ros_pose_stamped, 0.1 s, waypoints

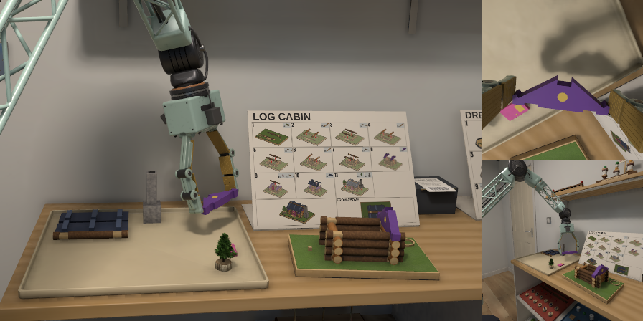R 698 -465 909, -10 -23 -97, 75 -66 8, 135. Base. Camera -664 -278 1355, 95 -17 -25, -17 -98 3
pose: {position: {x: 0.6976, y: -0.4651, z: 0.9089}, orientation: {x: 0.907, y: 0.402, z: -0.095, w: 0.084}}
gripper: {position: 0.1349}
base: {forward: 0.0000, left: 0.0000, turn_left: 0.000}

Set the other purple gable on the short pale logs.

pose: {position: {x: 0.6778, y: -0.4749, z: 0.9175}, orientation: {x: 0.827, y: 0.537, z: -0.130, w: 0.106}}
gripper: {position: 0.1284}
base: {forward: 0.0000, left: 0.0002, turn_left: 0.000}
